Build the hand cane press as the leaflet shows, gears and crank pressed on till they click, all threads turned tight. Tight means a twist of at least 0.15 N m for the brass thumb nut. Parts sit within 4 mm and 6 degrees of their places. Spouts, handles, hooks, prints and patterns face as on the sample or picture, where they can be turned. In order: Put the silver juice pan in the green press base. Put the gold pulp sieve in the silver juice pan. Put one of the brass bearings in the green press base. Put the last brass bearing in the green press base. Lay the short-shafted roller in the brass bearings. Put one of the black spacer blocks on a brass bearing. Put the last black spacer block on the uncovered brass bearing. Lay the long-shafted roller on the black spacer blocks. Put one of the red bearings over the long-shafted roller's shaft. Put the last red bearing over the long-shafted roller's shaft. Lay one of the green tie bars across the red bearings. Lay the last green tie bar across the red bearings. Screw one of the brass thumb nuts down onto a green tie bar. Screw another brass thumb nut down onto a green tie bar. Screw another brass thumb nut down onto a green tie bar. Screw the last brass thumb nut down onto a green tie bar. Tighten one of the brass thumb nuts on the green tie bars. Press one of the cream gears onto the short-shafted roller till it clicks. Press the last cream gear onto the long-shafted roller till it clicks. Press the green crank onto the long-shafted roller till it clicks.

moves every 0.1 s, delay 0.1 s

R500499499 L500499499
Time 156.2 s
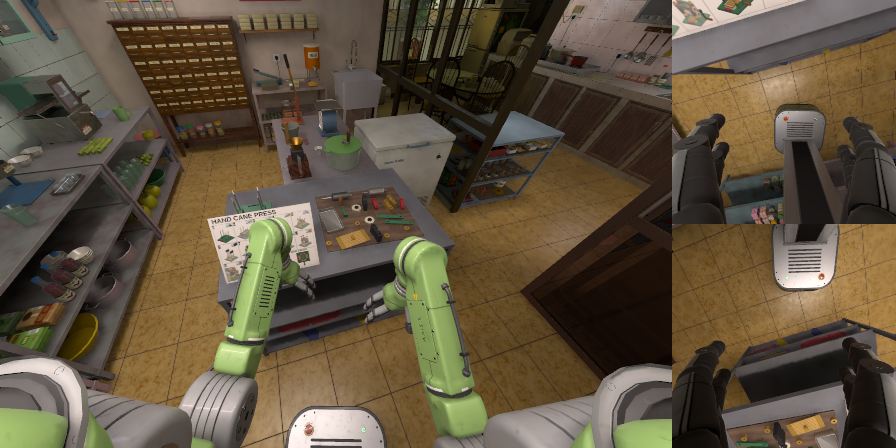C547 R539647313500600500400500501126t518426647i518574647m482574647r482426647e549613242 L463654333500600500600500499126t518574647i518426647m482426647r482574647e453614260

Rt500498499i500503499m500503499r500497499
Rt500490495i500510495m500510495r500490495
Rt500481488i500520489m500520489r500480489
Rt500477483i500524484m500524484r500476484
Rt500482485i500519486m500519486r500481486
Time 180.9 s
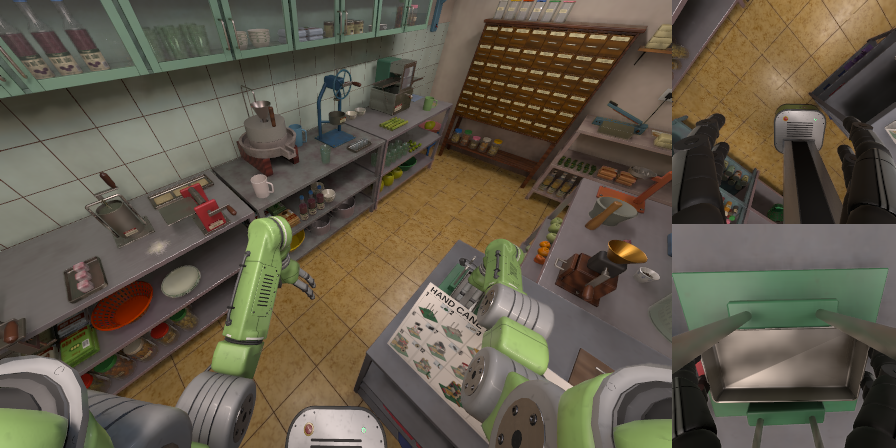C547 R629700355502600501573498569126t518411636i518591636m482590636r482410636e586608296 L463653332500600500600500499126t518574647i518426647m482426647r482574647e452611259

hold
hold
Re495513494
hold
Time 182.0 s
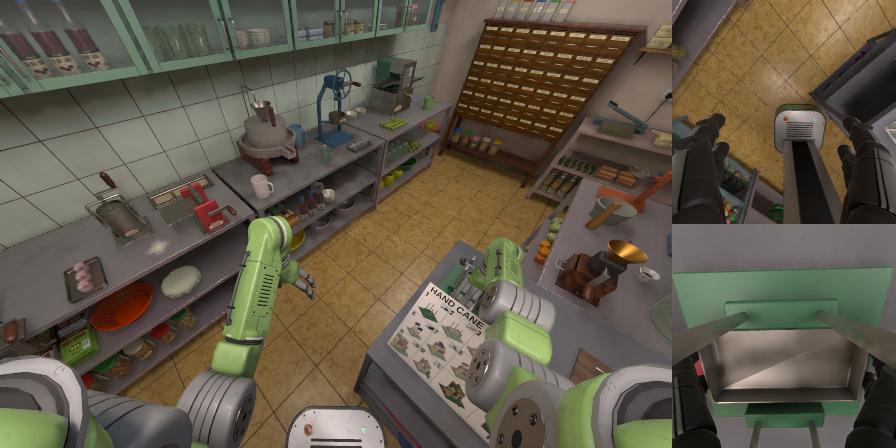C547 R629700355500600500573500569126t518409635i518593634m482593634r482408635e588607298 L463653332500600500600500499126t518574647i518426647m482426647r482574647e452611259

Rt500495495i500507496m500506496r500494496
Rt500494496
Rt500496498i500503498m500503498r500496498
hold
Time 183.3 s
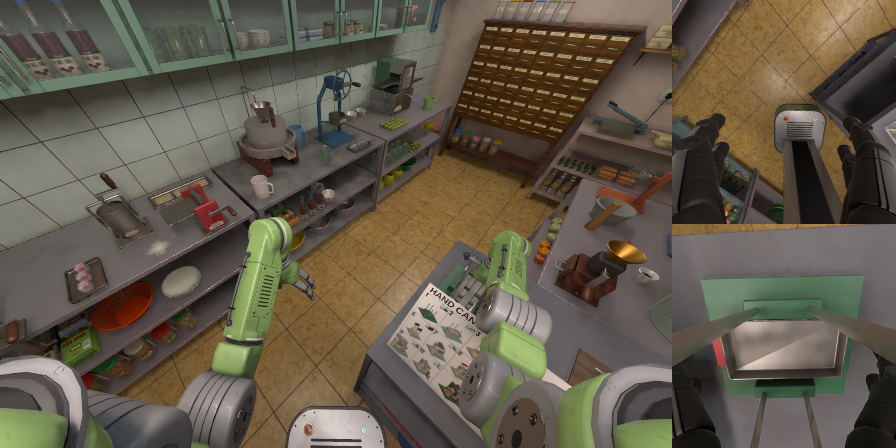C547 R629691355500600500573500569126t518402630i518597632m482598632r482401631e585609294 L463653332500600500600500499126t518574647i518426647m482426647r482574647e452612259

R499448499
R499451499
R498458498
R499467499
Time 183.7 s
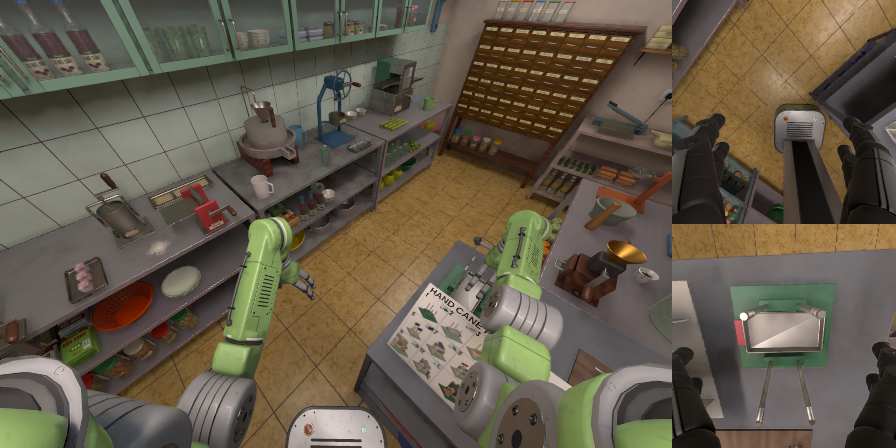C547 R629670355501600500573499569126t518402630i518597632m482598632r482401631e584601292 L463653332500600500600500499126t518574647i518426647m482426647r482574647e452612259

R499478499
R499485499
R499492499
hold
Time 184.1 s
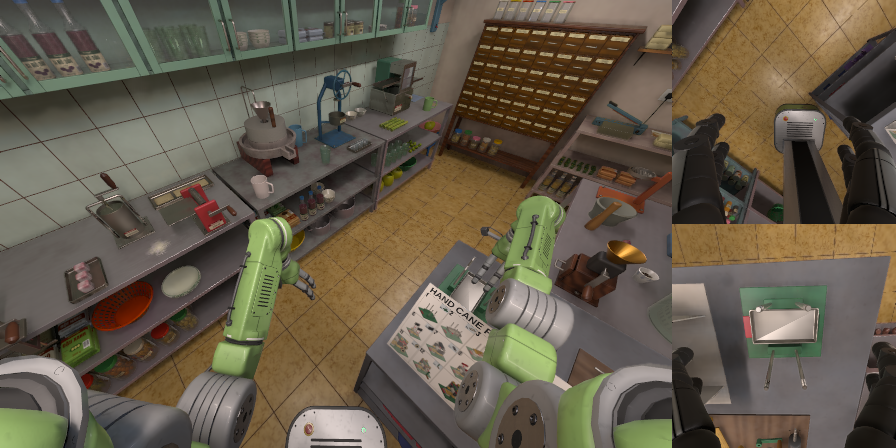C547 R629657355500600500573500569126t518402630i518597632m482598632r482401631e584596292 L463653332500600500600500499126t518574647i518426647m482426647r482574647e452612259

hold
hold
R500500495500502500500t500505504i500497502m500497502r500502501
R502501490500503500500t500511508i500491506m500491506r500508504
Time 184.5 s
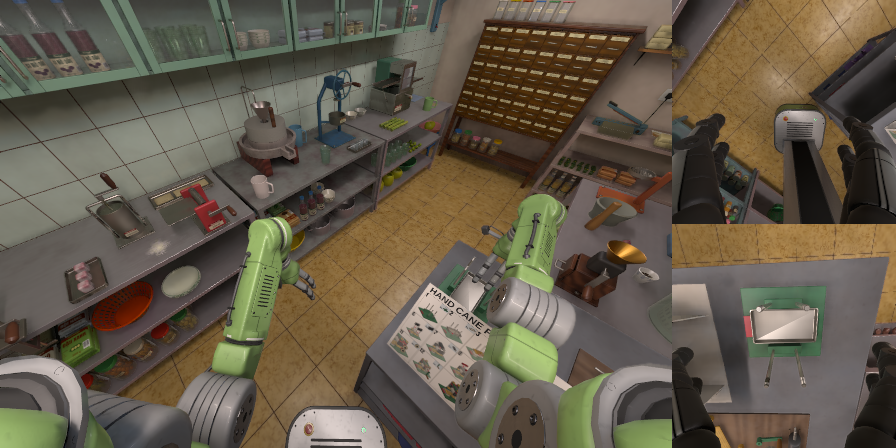C547 R629657355500600500573500569126t518402630i518597632m482598632r482401631e584596292 L463653332500600500600500499126t518574647i518426647m482426647r482574647e452612259

R504503482500506500500t500514510i500487508m500487508r500512507
R507505474500509500500t500512509i500489507m500489507r500511507
R510508464500512500500t500510507i500490507m500490507r500511508
R513510456500514500500t500510506i500489507m500489507r500512508
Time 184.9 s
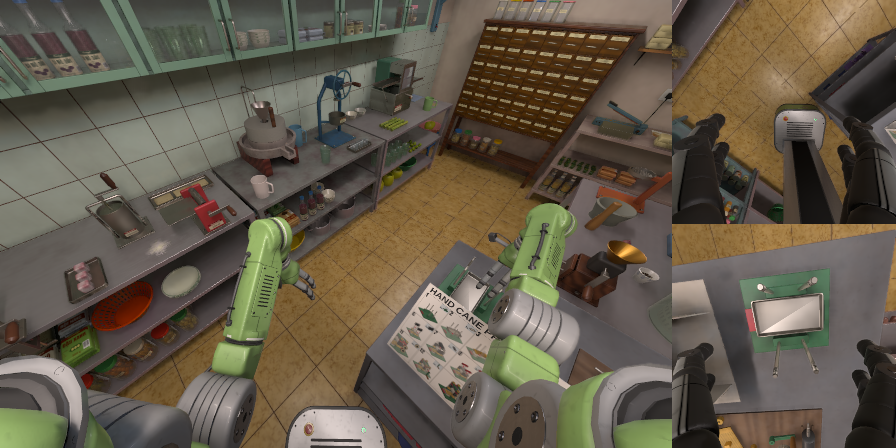C547 R631659348500600500578500562126t518416641i518586639m482586639r482412638e584598287 L463653332500600500600500499126t518574647i518426647m482426647r482574647e452612259

R515512449500516500500t500510504i500488506m500488506r500512507
R517514445500517500500t500508502i500487503m500487504r500513504
R519514444500518500500t500505500i500489501m500489501r500513502e498514471
R519514445499518500500t500503500i500489500m500489501r500511501e499513474
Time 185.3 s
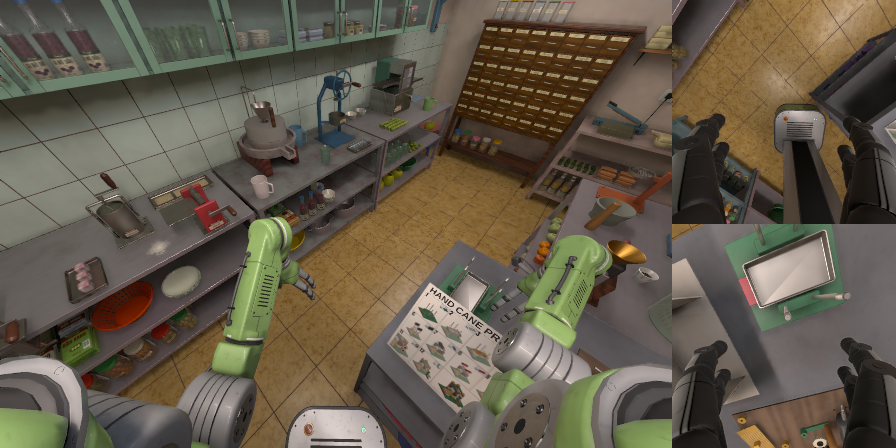C547 R639665325500600501592500539124t518430647i518569647m482570647r482429646e582603274 L463653332500600500600500499126t518574647i518426647m482426647r482574647e452612259

R519513445499518500500t500503500i500488500m500488500r500511500e499510476
R519513444499518500500t500506500i500488500m500488500r500511500e499507477
R519512443499518500500t500510500i500488500m500489500r500511500e500507478
R518511443500518500500t500510500i500488500m500488500r500511500
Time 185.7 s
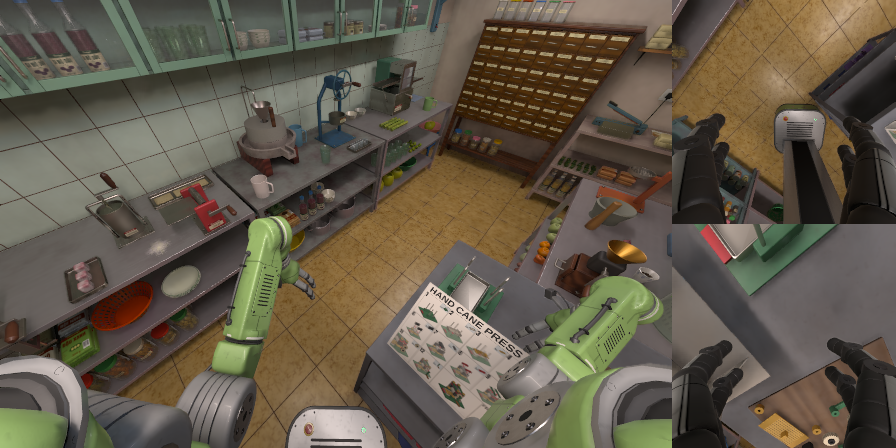C547 R648670301499600500599501513103t518436647i518555647m482556647r482443647e581607263 L463653333500600500600500499126t518574647i518426647m482426647r482574647e452612259

R517510443500519499500t500509500i500488500m500488500r500511500
R515509442499519499500t500508500i500488500m500488500r500511500
R512509441499518500500t500509500i500488500m500488500r500512500
R510509441499517500500t500510500i500488500m500488500r500512500
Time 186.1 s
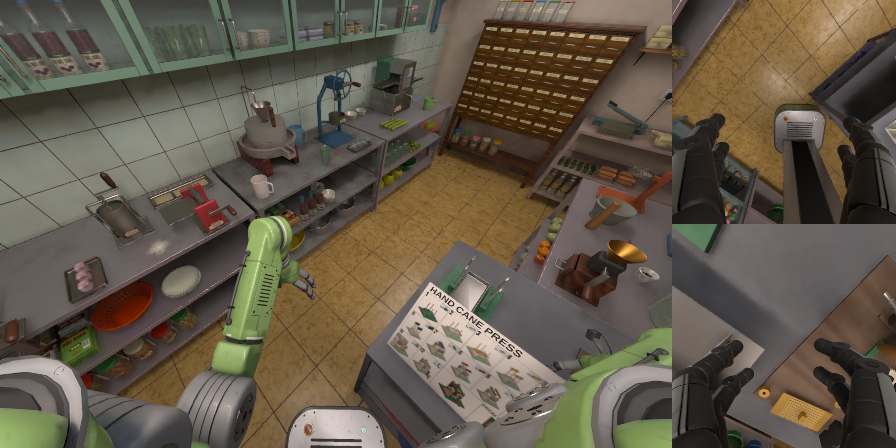C547 R655674279500600500599500488079t518447647i518542647m482543647r482455647e582610254 L463653333500600500600500499126t518574647i518426647m482426647r482574647e452611260

R506509441499516499500t500510500i500488500m500488500r500512500
R503509440500516499500t500510500i500488500m500488500r500512500
R500509440500515499500t500511500i500495500m500495500r500511500
R498509440499514500500t500512500i500495500m500495500r500506500
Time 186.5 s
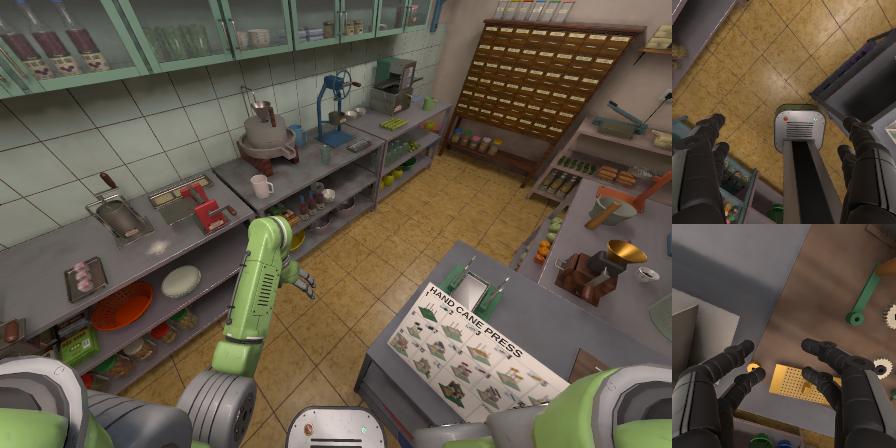C547 R658679251500600501592501461049t518461647i518526647m482527647r482471647e582611246 L463653333500600500600500499126t518574647i518426647m482426647r482574647e452611260

R497509444499513500500t500512500m500496500r500504500
R497508451499511500500t500502499i500496499m500496499r500504499
R496506460499509500500t500506498i500488497m500487497r500513497e500506488 Le500499500
R497504468499507500500t500505500i500501500m500499500r500501500
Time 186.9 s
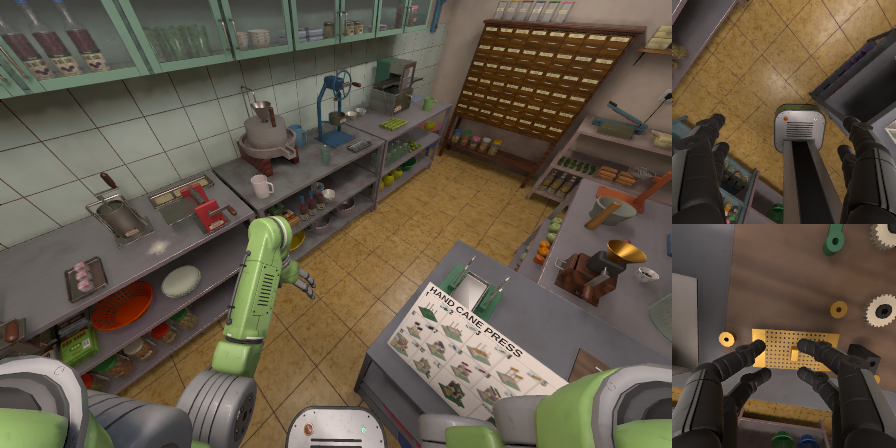C547 R658683228499600501583501445034t518472646i518522646m482522646r482478646e582613240 L463653333500600500600500499126t518574647i518426647m482426647r482574647e452611260

R498502478499505499500t500507499i500494498m500494498r500506498
R498500487500503499500t500499500i500505501m500505501r500494501
R498500495500501500500t500500501i500504501
hold
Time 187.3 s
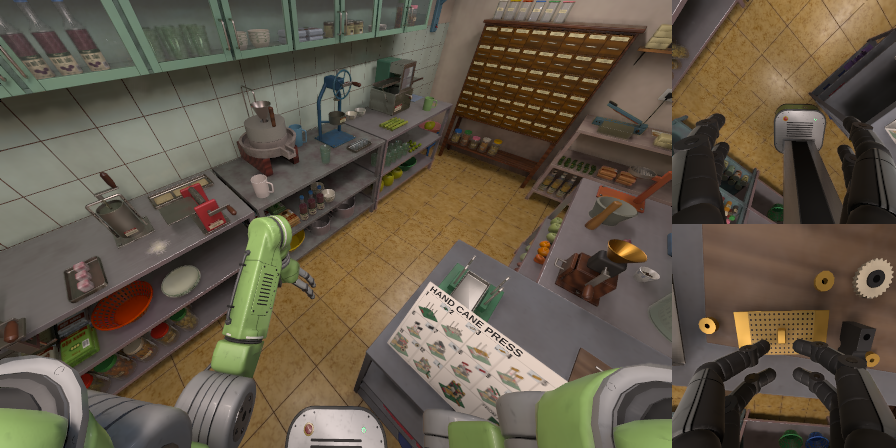C547 R657684220500600501579500439027t518477646i518519645m482519645r482481646e582614236 L463652333500600500600500499126t518574647i518426647m482426647r482574647e452611260

hold
hold
hold
R499503500
R498508500
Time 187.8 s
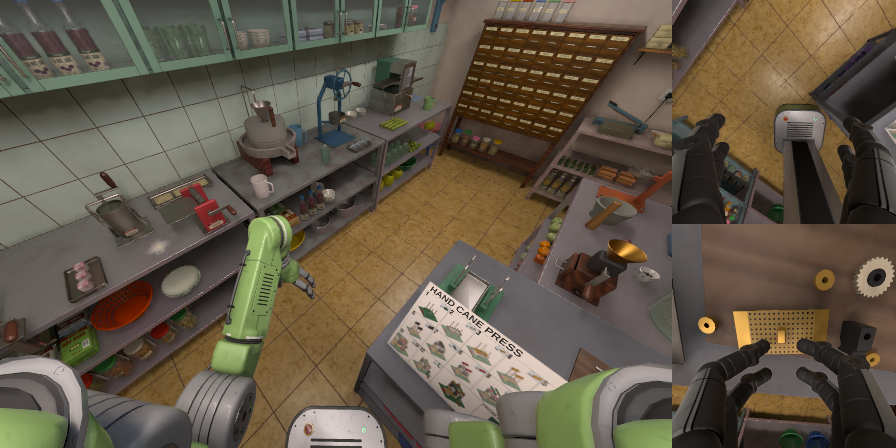C547 R657684220500600500580500439029t518477647i518522646m482522646r482477646e582614236 L463652333500600500600500499126t518574647i518426647m482426647r482574647e452611260

R497515500
R497520501
R498521500
R499519500
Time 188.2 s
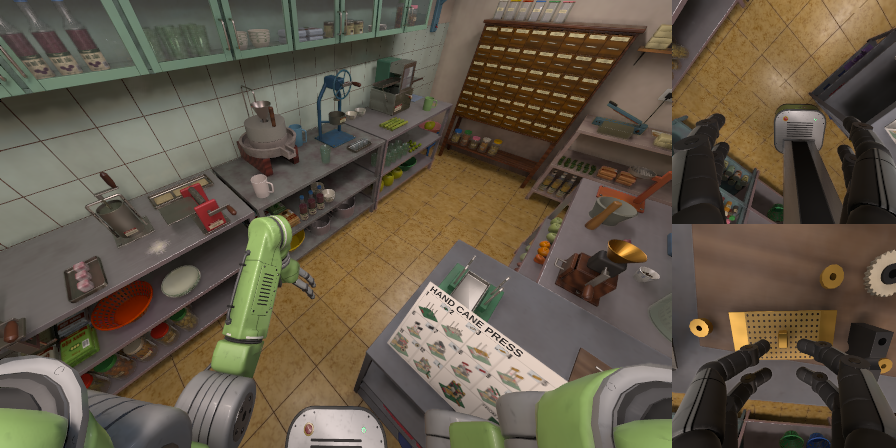C547 R656690220500600500580500439029t518477647i518522646m482522646r482477646e582616236 L463652333500600500600500499126t518574647i518426647m482426647r482574647e452611260

R498515500
R498510500
R499505500
hold
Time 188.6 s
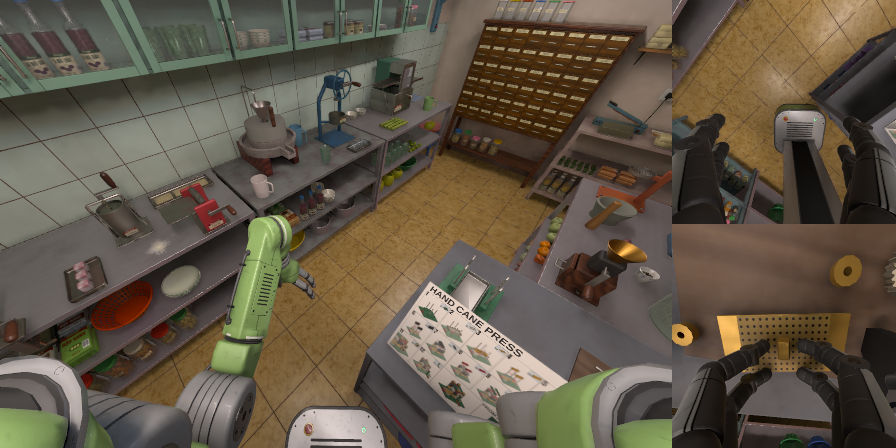C547 R656697221500600500580500439029t518477647i518522646m482522646r482477646e583618236 L463652333500600500600500499126t518574647i518426647m482426647r482574647e452611260

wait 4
Rt500500499
hold
hold
hold
Rt500501500i500498500m500498500r500502500
Rt500503500i500496500m500496500r500504500
hold
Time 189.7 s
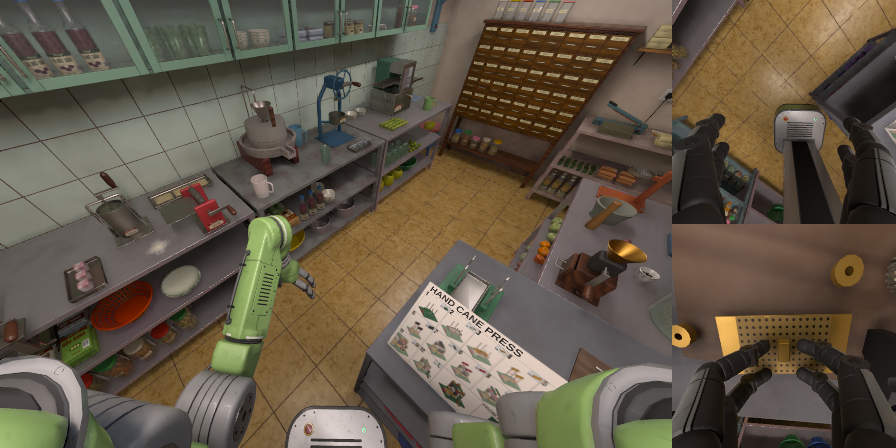C547 R656698221500600500580500439029t518478646i518522646m482522646r482478646e583618236 L463652333500600500600500499126t518574647i518426647m482426647r482574647e452611260

Rt500503500i500496500m500496500r500504500
Rt500503500i500496500m500496500r500504500
Rt500503500i500496500m500496500r500504500
Rt500503500i500496500m500496500r500504500
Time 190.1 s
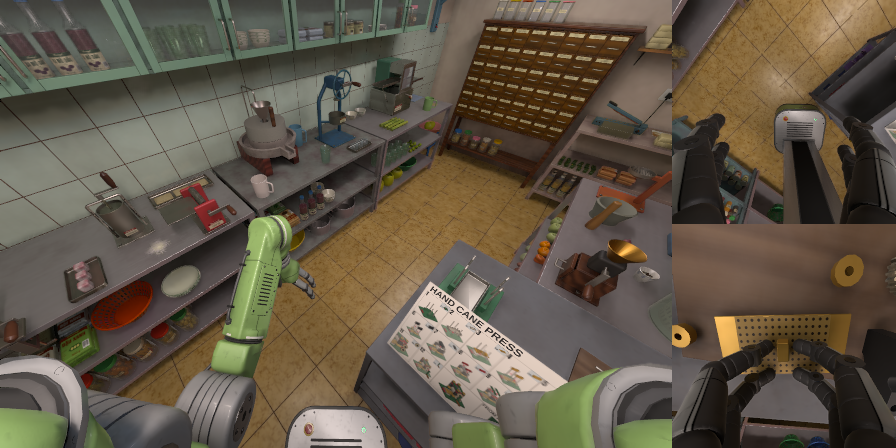C547 R656698221500600500580500439020t518482646i518517646m482517646r482482646e583618236 L463652333500600500600500499126t518574647i518426647m482426647r482574647e452611260

Rt500503500i500496500m500496500r500504500
Rt500503500i500496500m500496500r500504500
Rt500503500i500496500m500496500r500504500
Rt500499500i500499500m500496500r500504500
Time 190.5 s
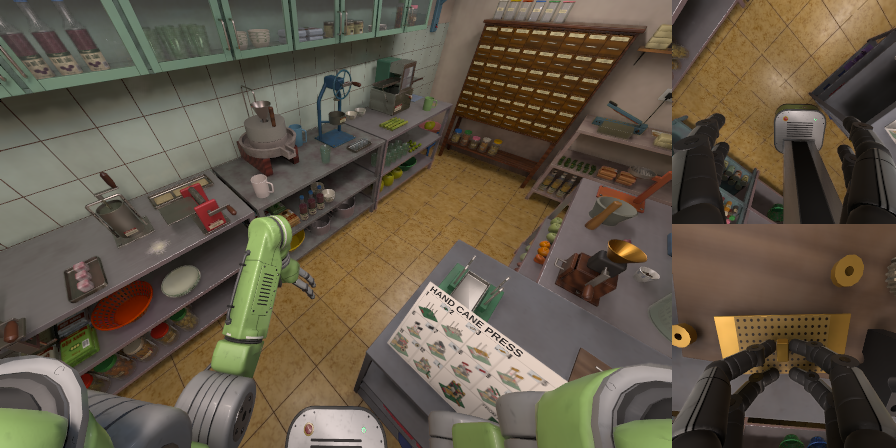C547 R656698221500600500580500439012t518485646i518513646m482512646r482487646e583618236 L463652333500600500600500499126t518574647i518426647m482426647r482574647e452611260

Ri500501500m500496500r500504500
Rt500499500m500496500r500504500
Rm500496500r500504500
Rm500498500r500502500
